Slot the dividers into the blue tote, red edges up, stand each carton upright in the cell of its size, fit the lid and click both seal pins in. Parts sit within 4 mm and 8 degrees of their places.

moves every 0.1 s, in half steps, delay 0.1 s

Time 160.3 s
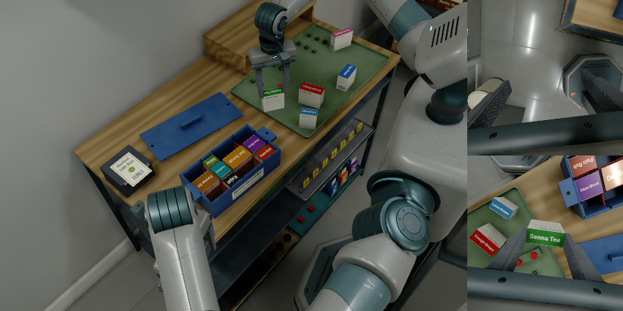C552 R509730487501600500403501476066e568656543 L465707336500600500539500592128e494669262

R390500398499472501500
R390498398499472501500
R390498398500472503500e384500404
R391498399500472503500
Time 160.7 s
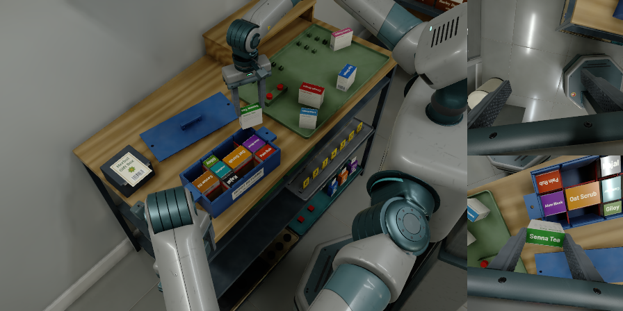C552 R491730470501600500408501461066e547657529 L465707336500600500539500592128e494669262

R390498401500472503500
R390498401499472501500
R390498401499472501500
R390498401499470501500
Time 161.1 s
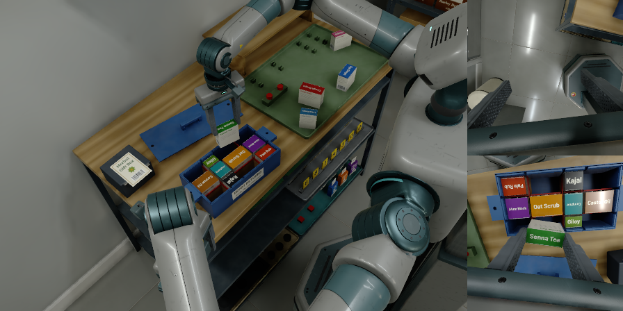C552 R473730454501600500415501447066e531658511 L465707336500600500539500592128e494669262

R393500404500472503500
R409508419500476503500
R430516438500482503500
R459518465
